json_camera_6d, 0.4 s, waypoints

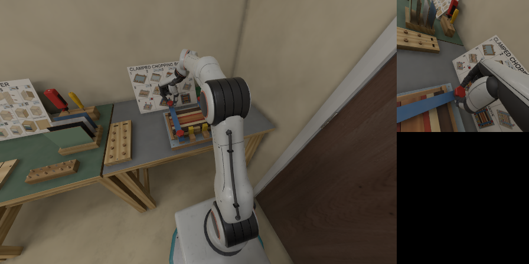R -175 -191 833, -1 67 74, -90 -33 29, 18, tips 22 39 176, 22 93 178, 10 64 89, -14 61 80, -31 60 72. Base. Head -19 47. Camera 595, 0 -68 -73
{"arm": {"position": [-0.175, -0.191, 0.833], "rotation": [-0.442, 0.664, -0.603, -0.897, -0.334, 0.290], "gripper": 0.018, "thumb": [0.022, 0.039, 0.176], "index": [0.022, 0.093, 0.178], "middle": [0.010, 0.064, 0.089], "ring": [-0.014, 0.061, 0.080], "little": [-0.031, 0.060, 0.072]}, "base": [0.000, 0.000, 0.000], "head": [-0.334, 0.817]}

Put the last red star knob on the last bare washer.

{"arm": {"position": [-0.176, -0.189, 0.834], "rotation": [-0.442, 0.664, -0.602, -0.897, -0.335, 0.289], "gripper": 0.003, "thumb": [0.023, 0.049, 0.174], "index": [0.023, 0.083, 0.176], "middle": [0.010, 0.064, 0.089], "ring": [-0.014, 0.061, 0.079], "little": [-0.031, 0.060, 0.072]}, "base": [0.000, 0.000, 0.000], "head": [-0.334, 0.817]}
